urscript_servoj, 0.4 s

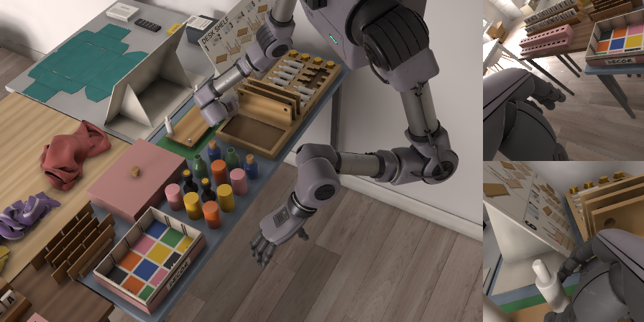R joints 2 16 54 148 85 13, 248 -507 64, 23 -72 -65, -97 -23 -9, 21, tips 15 21 124, 23 71 126, 5 43 73, -11 41 65, -27 38 58. L joints -22 12 136 8 -80 0, 334 301 322, -6 7 -100, -99 13 7, 96, tips 15 12 123, 26 -105 124, 5 -106 125, -16 -106 122, -40 -102 103. Torso joints 726. Base. Camera 564 931 1377, -17 -65 -75, -93 35 -9
servoj([0.0343, 0.2818, 0.9476, 2.5778, 1.4823, 0.2299]) # right
rq_move(200) # right
set_thumb([0.015, 0.021, 0.124]) # right
set_index([0.023, 0.071, 0.126]) # right
set_middle([0.005, 0.043, 0.073]) # right
set_ring([-0.011, 0.041, 0.065]) # right
set_little([-0.027, 0.038, 0.058]) # right
servoj([-0.3816, 0.2130, 2.3751, 0.1435, -1.4021, 0.0060]) # left
rq_move(0) # left
set_thumb([0.015, 0.012, 0.123]) # left
set_index([0.026, -0.105, 0.124]) # left
set_middle([0.005, -0.106, 0.125]) # left
set_ring([-0.016, -0.106, 0.122]) # left
set_little([-0.040, -0.102, 0.103]) # left
set_torso([0.726])
set_base([0.000, 0.000, 0.0000])

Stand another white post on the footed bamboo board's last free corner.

servoj([-0.1154, 0.2558, 1.2436, 2.5639, 1.5803, 0.1875]) # right
set_thumb([0.015, 0.021, 0.125]) # right
set_ring([-0.011, 0.040, 0.066]) # right
set_little([-0.027, 0.038, 0.060]) # right
servoj([-0.3828, 0.2123, 2.3754, 0.1431, -1.4017, 0.0056]) # left
set_base([0.000, 0.000, 0.0005])
